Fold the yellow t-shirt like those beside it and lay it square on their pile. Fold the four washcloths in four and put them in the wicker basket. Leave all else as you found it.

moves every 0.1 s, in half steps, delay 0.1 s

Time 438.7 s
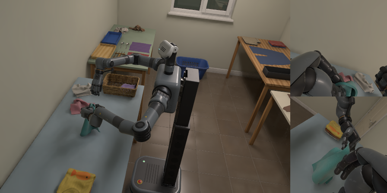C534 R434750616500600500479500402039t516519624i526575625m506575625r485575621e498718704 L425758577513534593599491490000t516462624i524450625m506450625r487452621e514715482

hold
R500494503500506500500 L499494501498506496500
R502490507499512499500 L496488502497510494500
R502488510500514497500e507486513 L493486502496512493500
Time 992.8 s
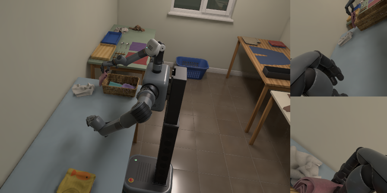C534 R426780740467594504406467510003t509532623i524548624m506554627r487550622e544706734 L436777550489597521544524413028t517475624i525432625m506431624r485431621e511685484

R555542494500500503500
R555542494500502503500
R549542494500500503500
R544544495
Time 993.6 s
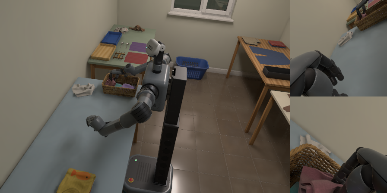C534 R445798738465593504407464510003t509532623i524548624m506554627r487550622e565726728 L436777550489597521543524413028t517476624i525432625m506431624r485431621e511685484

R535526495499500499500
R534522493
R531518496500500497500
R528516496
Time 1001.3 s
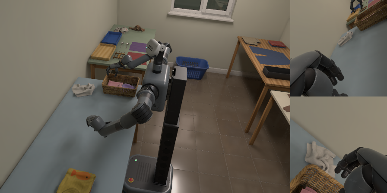C534 R441776729480598501402480507048t517514624i526578625m506579624r485579621e556700732 L436777550489597521544524413028t517476624i525432625m506431624r485431621e511686484

R457500484500498497500
R459498491e451484506
R462496497
R466498495500498500500
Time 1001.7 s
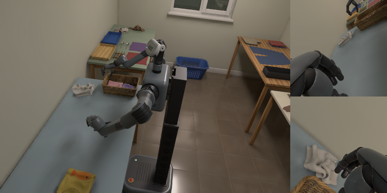C534 R432776726482598501402481506048t517514624i526578625m506579624r485579621e545697733 L436777550489597521544524413028t517476624i525432625m506431624r485431621e511686484

R467500491
R466500490501498499500e485556507
R454504487500498497500e472570506
R436508483500496494500
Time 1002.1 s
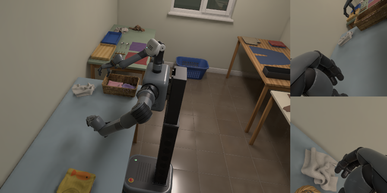C534 R424776724482598501402482504048t517514624i526579625m506579624r485579621e541709734 L436777550489597521544524413028t517476624i525432625m506431624r485431621e511686484

R420514480500494494500
R419522478500494494500
R427528481501494496500
R436528483500496497500
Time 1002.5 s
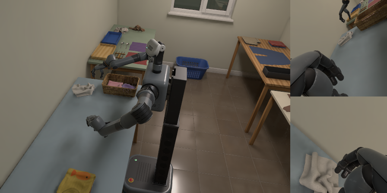C534 R408780720487599500401487500048t517514624i526579625m506579624r485579621e525724732 L436777550489597521544524413028t517475624i525432625m506431624r485431621e511686484

R446526487500496497500
R454522490
R470516494500498500500
R486508498500500500500
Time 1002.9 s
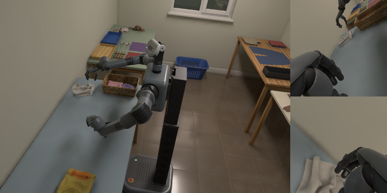C534 R397786717489599500401489497048t517514624i526579625m506579624r485579621e515731728 L436777550489597521544524413028t517476624i525432625m506431624r485431621e511686484

hold
hold
R503498500
R496502496500496500500
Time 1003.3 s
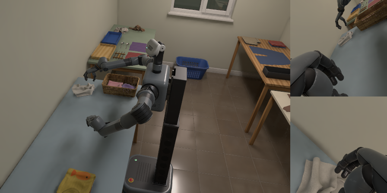C534 R396786717490599500401490497048t517514624i526579625m506579624r485579621e514731728 L436777550489597521544524413028t517475624i525432625m506431624r485431621e511686484

R481508488500490500500
R470516480500484497500
R463524476500480497500
R458530471500476497500
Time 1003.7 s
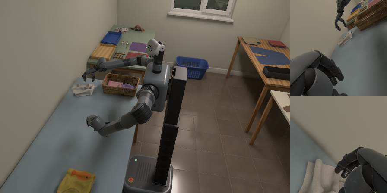C534 R391789714491600499401491488048t517514624i526579625m506579624r485579621e507733725 L436777550489597521544524413028t517475624i525432625m506431624r485431621e511686484

R458534469500472497500
R458540469500470497500
R458546469501472499500
R462550470503474497500
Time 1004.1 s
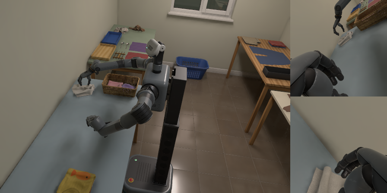C534 R382797707493600497405493468048t517514624i526579625m506579624r485579621e494736716 L436777550489597521544524413028t517476624i525432625m506431624r485431621e511686484

R467556474503476494500
R475556479501480496500
R487554490501488499500
R496550499501494501500
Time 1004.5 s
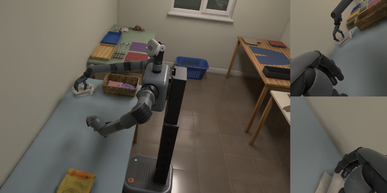C534 R376809701497600498412496453048t517514624i526579625m506579624r485579621e482738702 L436777550489597521544524413028t517475624i525432625m506431624r485431621e511686484

R500542503
R501528501
R500512500
hold
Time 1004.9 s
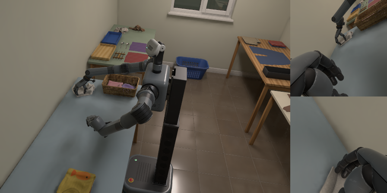C534 R376817702496600498412496452048t517514624i526579625m506579624r485579621e479739697 L436777550489597521544524413028t517475624i525432625m506431624r485431621e511686484

hold
hold
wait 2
R497498500
R496498499
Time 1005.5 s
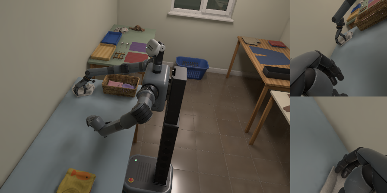C534 R376817702496600498412496452048t517514624i526579625m506579624r485579621e478739696 L436777550489597521544524413028t517475624i525432625m506431624r485431621e511686484

hold
hold
hold
R501502501
R503508503500500497500
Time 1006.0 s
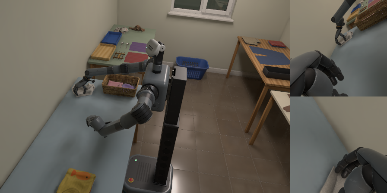C534 R375816701496600498412496452048t517514624i526579625m506579624r485579621e478739695 L436777550489597521544524413028t517475624i525432625m506431624r485431621e511686484

R504516504
R504516501
R506518503500500500500
R509520505
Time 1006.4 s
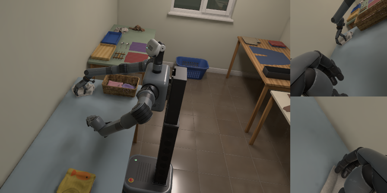C534 R376818702497600499412497452048t517515624i526579625m506579624r485579621e474737691 L436777550489597521544524413028t517475624i525432625m506431624r485431621e511686484

R509516505
R509514505
hold
R506512503t500498500
